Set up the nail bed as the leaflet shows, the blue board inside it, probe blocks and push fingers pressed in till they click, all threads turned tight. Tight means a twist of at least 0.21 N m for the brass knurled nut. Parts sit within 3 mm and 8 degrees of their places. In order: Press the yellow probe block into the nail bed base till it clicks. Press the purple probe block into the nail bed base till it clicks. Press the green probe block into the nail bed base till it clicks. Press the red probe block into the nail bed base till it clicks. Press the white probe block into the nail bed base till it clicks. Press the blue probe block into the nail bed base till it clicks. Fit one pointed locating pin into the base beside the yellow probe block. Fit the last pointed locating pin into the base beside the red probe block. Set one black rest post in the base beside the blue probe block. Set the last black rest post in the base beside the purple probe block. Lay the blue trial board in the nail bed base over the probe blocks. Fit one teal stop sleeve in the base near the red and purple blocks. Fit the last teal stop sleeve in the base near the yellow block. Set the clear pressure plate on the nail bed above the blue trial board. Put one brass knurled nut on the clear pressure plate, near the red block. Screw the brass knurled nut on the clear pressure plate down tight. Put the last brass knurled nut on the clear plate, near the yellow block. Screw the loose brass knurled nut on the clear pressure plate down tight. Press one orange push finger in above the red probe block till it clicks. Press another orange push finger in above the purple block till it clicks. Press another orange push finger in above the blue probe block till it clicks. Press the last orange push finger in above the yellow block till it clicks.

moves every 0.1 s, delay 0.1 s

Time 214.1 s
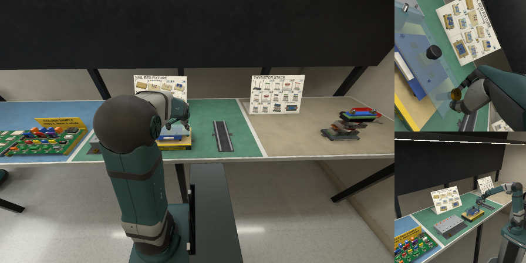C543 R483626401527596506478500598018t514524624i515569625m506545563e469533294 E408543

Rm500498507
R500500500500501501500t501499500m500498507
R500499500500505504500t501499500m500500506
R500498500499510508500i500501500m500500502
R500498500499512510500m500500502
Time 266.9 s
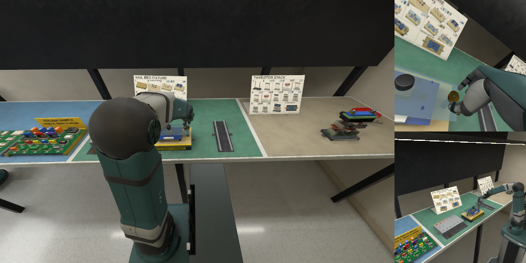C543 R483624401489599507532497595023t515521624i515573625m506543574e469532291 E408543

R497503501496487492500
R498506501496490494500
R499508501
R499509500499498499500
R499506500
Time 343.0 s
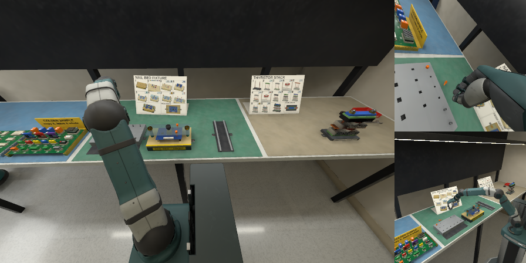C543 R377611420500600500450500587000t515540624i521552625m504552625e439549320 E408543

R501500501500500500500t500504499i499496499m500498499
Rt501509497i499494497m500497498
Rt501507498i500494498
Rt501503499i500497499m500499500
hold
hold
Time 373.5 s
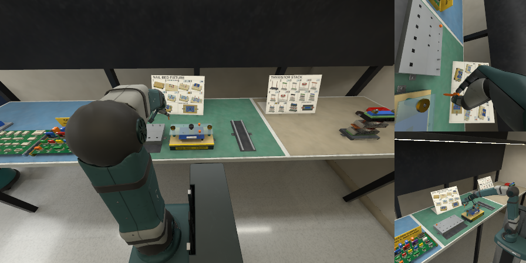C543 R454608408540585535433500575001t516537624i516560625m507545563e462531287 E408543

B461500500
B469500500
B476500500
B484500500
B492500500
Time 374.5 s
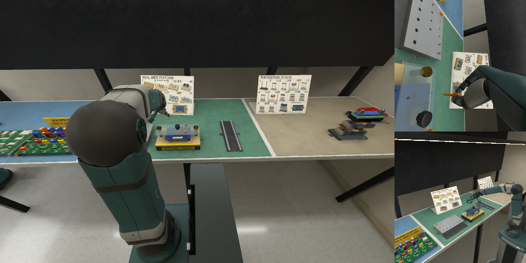C543 R454608408540585535434500575001t516537624i516560626m507545563e464531287 E408543

hold
hold
R500507500
R500514500
R500520501
R500520501
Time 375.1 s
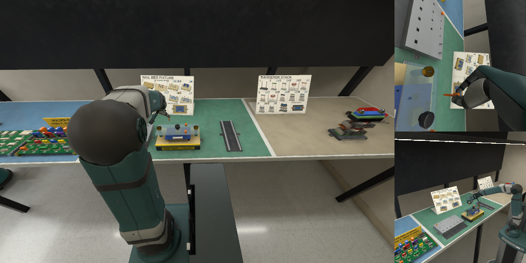C543 R454611408540585535434500575001t516537624i516560626m507545563e464531288 E408543

R500517501
R500512500
R500507499
hold
hold
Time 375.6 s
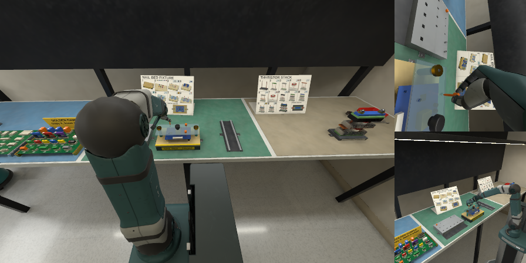C543 R454618408540585535434500575001t516537624i516560626m507545563e464532292 E408543

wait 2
R499500500
R499501500
R499502500
R500504500
R500504500
R500504500
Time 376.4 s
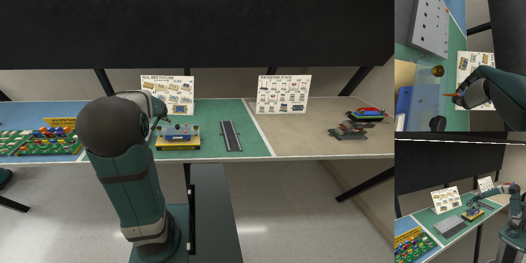C543 R454620408540585535433500575001t516537624i516560626m507545563e464532292 E408543

R500504500
R500504500
hold
hold
hold
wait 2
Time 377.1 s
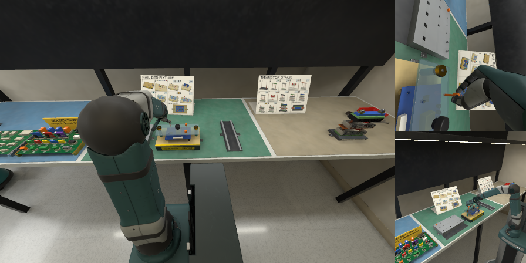C543 R454621408540585535433500575001t516537624i516560626m507545563e464532293 E408543

R500504500
R500509500
R500511500
R500511500
R500509500
R501508500
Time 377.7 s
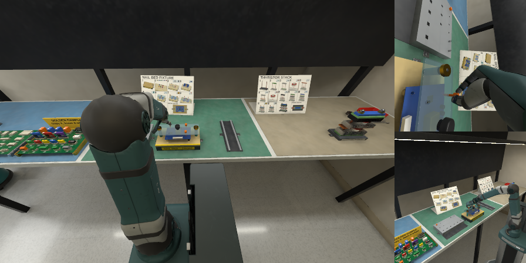C543 R454625408540585535433500575001t516537624i516560626m507545563e464533295 E408543

R500505500
hold
R500501500
hold
hold
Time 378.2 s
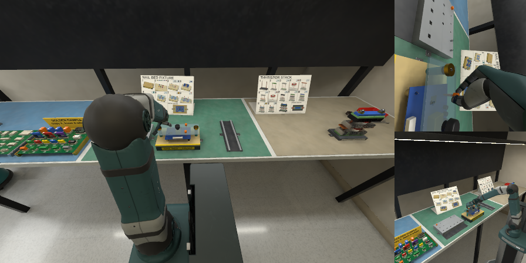C543 R454627408540585535433500575001t516536624i516560626m507545563e464533296 E408543

Rt500506498i501493498
Rt500502499i500498499
Rt500499500i500501500
Rt500497500i500503500
Rt500495500i499505500
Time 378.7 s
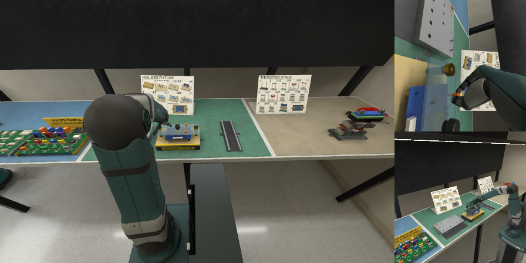C543 R454627408540585535434500575003t516535624i515561626m507545563e464533296 E408543

Rt500490500i500509500m500499505
Rt500492500i500506500m500499504
Rt500496500i500502500m500499507
hold
Rm500501504
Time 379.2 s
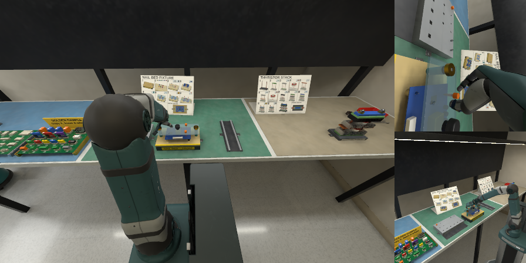C543 R454627408540585535434500575015t515526624i515568626m507544569e464533296 E408543

R500499500m500500502
R500493500499501501500m500500502
R500488500499503503500m500500502
R501488501497507507500m500500502
R501493502496511510500
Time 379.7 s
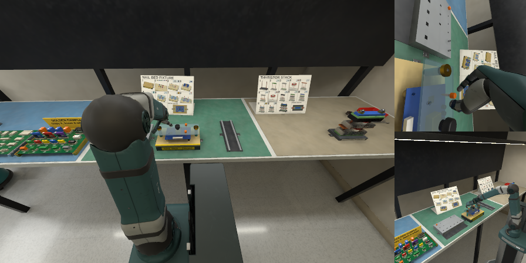C543 R454625408538586533436499577015t515526624i515568626m507544573e464533295 E408543

R501496502495514512500
R502496502494514513500
R502495501494515512500
R502496502495515512500
R501497502495515512500
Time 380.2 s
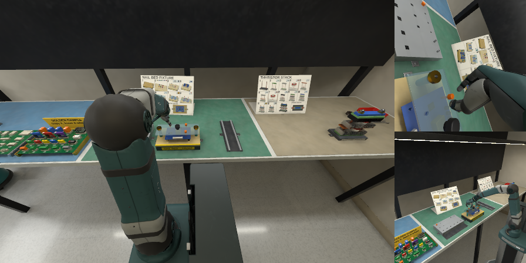C543 R454622408525596516457496590015t515526624i515568626m507544574e464533296 E408543

R501497501495515512500
R502497501495515511500
R502497501496514510500
R502497501496513509500
R502498500497511508500
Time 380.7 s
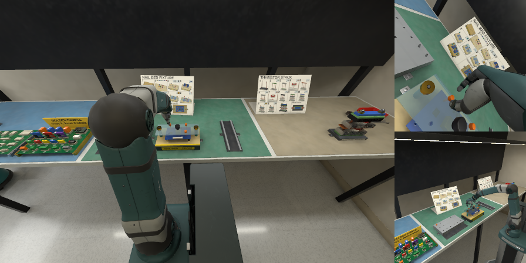C543 R454621408507600504483497599015t515526624i515568626m507544574e464534298 E408543

R501498500497508506500
R501498500498505504500
R501499500499503502500
hold
R500500500
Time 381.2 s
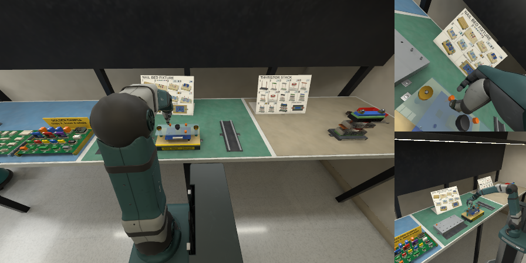C543 R455620408500600500495500600015t515526624i515568626m507544574e465534298 E408543

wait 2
Rt500496501i500506501m499500505
Rt499485502i500518502m499504521
Rt500473501i503528500m497525542
Rt500470498i505528497m496548543
Rt500476497i505519497m498556527
Ri503510498m501533509
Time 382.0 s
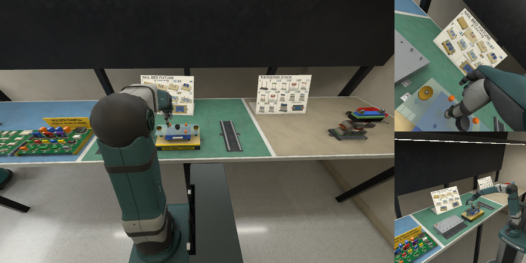C543 R455620408500600500494500600065t515501626i518595626m503566617e465534298 E408543

Rm502518500
Rm501508500
hold
Rm500502500
hold
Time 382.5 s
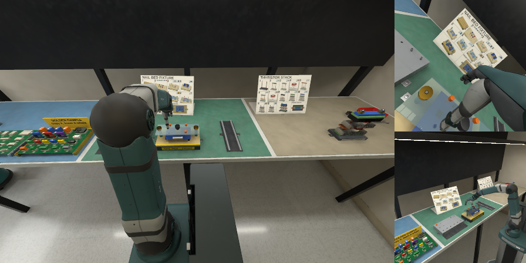C543 R455620408500600500494500600096t515488623i521605624m504606625e465534298 E408543

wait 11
R500499500t500504501i500497501m500498500
R500498500t500517502i500485501m500488500
R500498500
R500498500t500512500i500489500m500489500
R500498500t500509500i500490500m500488500
R500498500t500510500i500489500m500488500
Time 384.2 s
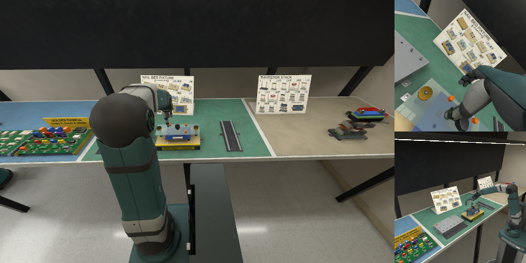C543 R455620408500600500494500600071t515505625i521589626m504593625e465534298 E408543

R501498499t500512500i501490500m500488500
Rt500509500i501489500m500488500
R501501499t500509500i500488500m500488500
R501503500t500509500i500487500m500487500
R500504500t500510500i500493500m500489500
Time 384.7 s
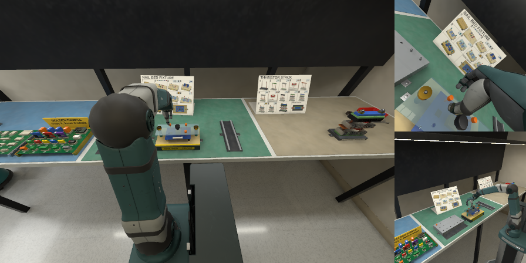C543 R455619408500600500495500600037t515520625i521570626m504573626e465533297 E408543

R500504500t500504500i500495500m500494500
R500503500t500505500m500497500
R500503500t501504499i500497499m500498499
R500503500t501508498i500495498m500497499
R500503500t500501500i500501500m500499500
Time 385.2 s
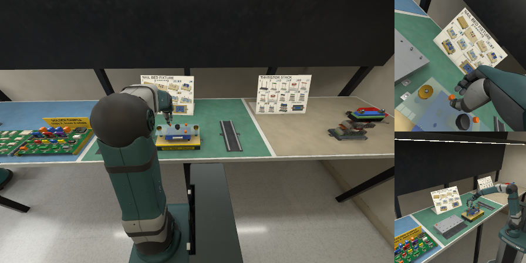C543 R455621408500600500495500600019t515529624i521562625m504564625e465534298 E408543

R500503500m500501500
Ri500503501
R500502500
R500502500
R500502500
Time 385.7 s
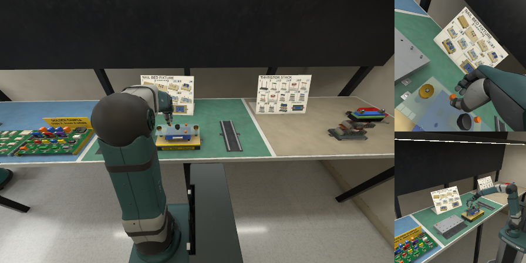C543 R455622408500600500495500600019t515530625i521564626m504564625e465534299 E408543

R500502500
hold
R500501500
R500501500
R500502500
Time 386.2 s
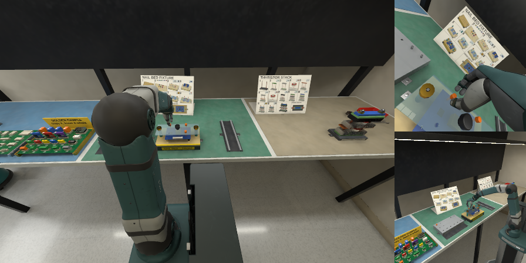C543 R455623408500600500495500600019t515530625i521564626m504564625e465534299 E408543

hold
R500501500
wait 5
Rt500507500i500494500m500496501
hold
Rt500506500i500494500m500495500
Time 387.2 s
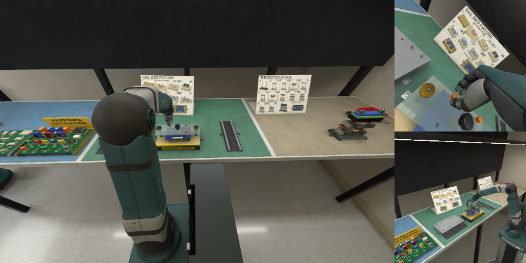C543 R455624408500600500495500600017t515531625i521563626m504563625e465534299 E408543

Rt500506500i500494500m500494500
Rt500505500i500494500m500494500
Rt500506499i500493499m500494499
R500501500t500503499i500497499m500498499
R499503501t500508498i499495498m500498499
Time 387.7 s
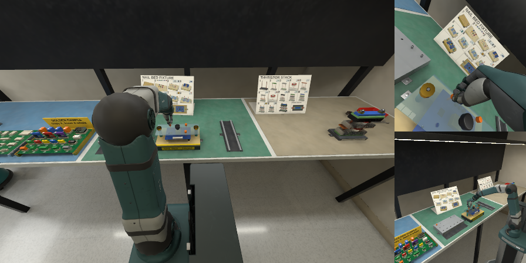C543 R455624408500600500495500600000t515540625i521553626m504554626e465534299 E408543

R499505502t501514495i499491496m500496498
R499506501t502515494
R500508500t501505498i500497499m500499500
R500509499t501502500i500499500m500501501
R500510499t501502499
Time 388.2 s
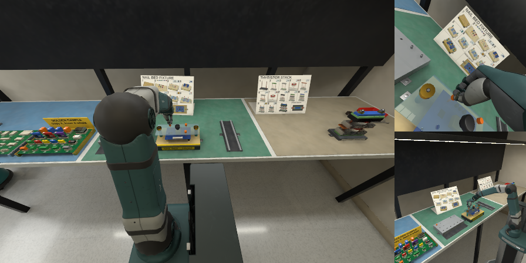C543 R455625409500600501494499600000t514543624i521551625m504551624e465534301 E408543

Rt502510496i499495498m500499500
R500506499t503519492i499490495m500497498
R500501499t504521492i499488495m500496498
R500498499
Rt504518492
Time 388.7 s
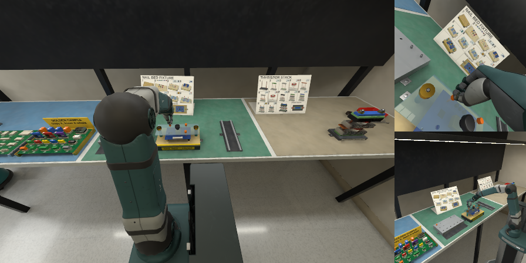C543 R455625409500600500495500600000t514545623i522550625m504551624e465534300 E408543

hold
R500499500t503517492
hold
R500494500t503513494i496491495m501497498
R499484500t502500499i497500499m500504500
